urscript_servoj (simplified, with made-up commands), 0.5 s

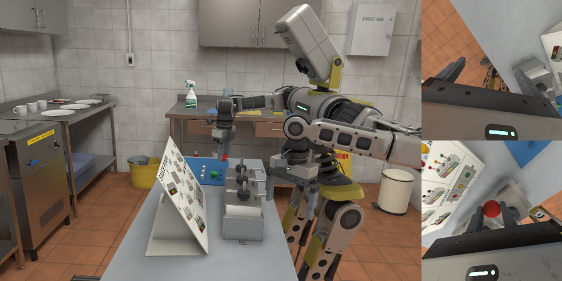R joints 76 35 -76 114 -98 100 120, 383 -106 195, 0 0 -100, -68 -73 0, 36. L joints 125 93 -118 126 -88 96 67, 310 380 233, 1 0 -100, 55 -84 0, 110. Torso joints 460. Base. Camera 629 1033 607, -16 -94 -29, -99 16 2
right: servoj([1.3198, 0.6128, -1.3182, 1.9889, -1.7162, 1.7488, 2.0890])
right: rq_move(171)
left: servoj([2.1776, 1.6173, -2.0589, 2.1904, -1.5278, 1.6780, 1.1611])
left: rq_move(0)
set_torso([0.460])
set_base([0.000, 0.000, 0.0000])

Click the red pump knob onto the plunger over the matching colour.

right: servoj([1.4519, 0.1441, -1.4030, 1.7233, -1.6654, 1.7369, 2.3045])
right: rq_move(185)
left: servoj([2.1759, 1.6190, -2.0604, 2.1906, -1.5294, 1.6750, 1.1600])
set_torso([0.461])
